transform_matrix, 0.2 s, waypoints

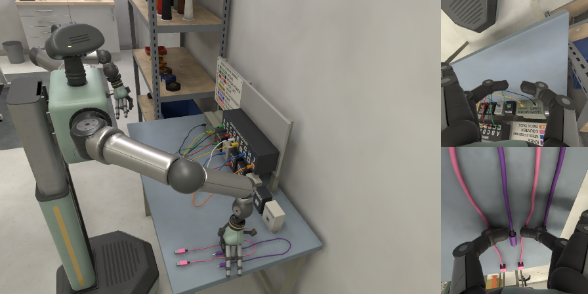R 458 -489 3, -24 -5 -97, -10 -99 8, 16, tips 0 -18 129, 23 103 129, 0 16 131, -23 103 129. L 266 441 154, 28 -27 -92, 52 85 -9, 18, tips 0 19 129, 23 -101 131, 0 -17 130, -23 -96 135. Base. Camera 99 -1102 1020, 36 73 -59, 92 -39 8
right matrix: 0.965 -0.103 -0.239 0.458 -0.119 -0.992 -0.053 -0.489 -0.232 0.080 -0.969 0.003; gripper: 0.016; thumb: 0.000 -0.018 0.129; index: 0.023 0.103 0.129; middle: 0.000 0.016 0.131; ring: -0.023 0.103 0.129
left matrix: -0.807 0.521 0.278 0.266 0.456 0.849 -0.268 0.441 -0.376 -0.090 -0.922 0.154; gripper: 0.018; thumb: 0.000 0.019 0.129; index: 0.023 -0.101 0.131; middle: 0.000 -0.017 0.130; ring: -0.023 -0.096 0.135
base: 0.000 0.000 0.000

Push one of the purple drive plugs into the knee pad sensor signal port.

right matrix: 0.965 -0.102 -0.240 0.458 -0.119 -0.992 -0.054 -0.489 -0.232 0.080 -0.969 0.003; gripper: 0.009; thumb: 0.000 -0.013 0.129; middle: 0.000 0.011 0.131
left matrix: -0.807 0.521 0.279 0.266 0.455 0.849 -0.269 0.441 -0.377 -0.090 -0.922 0.155; thumb: 0.000 0.018 0.128; index: 0.023 -0.103 0.128; middle: 0.000 -0.017 0.131; ring: -0.023 -0.101 0.131
